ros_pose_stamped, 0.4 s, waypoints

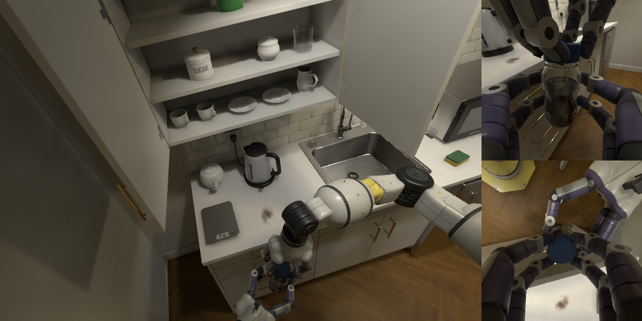R 622 131 990, 9 17 -98, 40 90 19, 34, tips 31 -29 233, 29 30 234, -29 28 233, -29 -29 233. L 627 148 898, 38 -90 -21, -92 -36 -14, 70, tips 29 47 234, 29 -49 234, -29 -49 234, -29 46 234. Camera 267 352 1981, 68 -27 -68, -49 -86 -15
right_pose: {position: {x: 0.6216, y: 0.1312, z: 0.9902}, orientation: {x: 0.207, y: 0.974, z: 0.093, w: 0.025}}
right_gripper: {position: 0.0335}
right_thumb: {thumb_x: 0.0309, thumb_y: -0.0294, thumb_z: 0.2333}
right_index: {index_x: 0.0295, index_y: 0.0298, index_z: 0.2335}
right_middle: {middle_x: -0.0295, middle_y: 0.0279, middle_z: 0.2331}
right_ring: {ring_x: -0.0295, ring_y: -0.0291, ring_z: 0.2335}
left_pose: {position: {x: 0.6268, y: 0.1481, z: 0.8975}, orientation: {x: 0.615, y: -0.477, z: 0.547, w: 0.308}}
left_gripper: {position: 0.0699}
left_thumb: {thumb_x: 0.0294, thumb_y: 0.0468, thumb_z: 0.2344}
left_index: {index_x: 0.0295, index_y: -0.0487, index_z: 0.2341}
left_middle: {middle_x: -0.0295, middle_y: -0.0486, middle_z: 0.2342}
left_ring: {ring_x: -0.0295, ring_y: 0.0463, ring_z: 0.2341}

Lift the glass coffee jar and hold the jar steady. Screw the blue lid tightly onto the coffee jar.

right_pose: {position: {x: 0.6215, y: 0.1312, z: 0.9893}, orientation: {x: 0.271, y: 0.958, z: 0.094, w: 0.017}}
right_gripper: {position: 0.0187}
right_thumb: {thumb_x: 0.0279, thumb_y: -0.0064, thumb_z: 0.2244}
right_index: {index_x: 0.0325, index_y: -0.0043, index_z: 0.2195}
right_middle: {middle_x: -0.0265, middle_y: -0.0031, middle_z: 0.2211}
right_ring: {ring_x: -0.0265, ring_y: 0.0049, ring_z: 0.2194}
left_pose: {position: {x: 0.6266, y: 0.1480, z: 0.8987}, orientation: {x: 0.615, y: -0.478, z: 0.547, w: 0.307}}
left_gripper: {position: 0.0550}
left_thumb: {thumb_x: 0.0295, thumb_y: 0.0195, thumb_z: 0.2263}
left_index: {index_x: 0.0295, index_y: -0.0110, index_z: 0.2229}
left_middle: {middle_x: -0.0295, middle_y: -0.0110, middle_z: 0.2229}
left_ring: {ring_x: -0.0295, ring_y: 0.0100, ring_z: 0.2229}
